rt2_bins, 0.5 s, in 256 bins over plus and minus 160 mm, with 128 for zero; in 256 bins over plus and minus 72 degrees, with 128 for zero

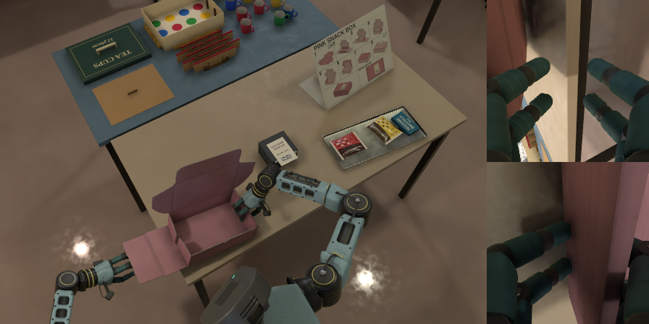R 477 -193 787, -2 48 -88, -2 88 48, 5, tips 19 -4 126, 19 17 128, -19 18 128, -19 -2 128. L 470 233 824, 4 -88 -47, -2 47 -88, 30, tips 18 24 131, 19 -23 131, -19 -22 131, -19 23 132. Base. Camera -121 79 2224, 47 -22 -85, -46 -89 -2

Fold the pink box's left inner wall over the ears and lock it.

0 127 135 126 62 126 131 255 128 128 128 128 129 128 128 130 130 128 129 127 128 134 127 128 128 128 101 128 131 128 128 124 128 128 117 127 128 132 128 128 128 128
